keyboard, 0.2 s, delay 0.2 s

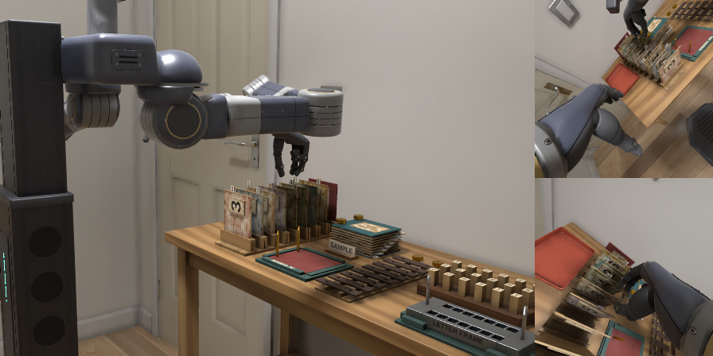R 60 255 1538, 0 100 -1, 77 1 63, 29, tips 15 25 124, 24 69 125, 6 69 125, -10 40 66, -21 39 60. L -267 184 1587, -10 99 -7, -92 -12 -37, 96, tips 15 12 123, 21 -106 124, 4 -106 125, -13 -107 122, -28 -104 102. Base. Camera 443, 0 18 98, 100 -2 0

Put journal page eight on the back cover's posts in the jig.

R> f1
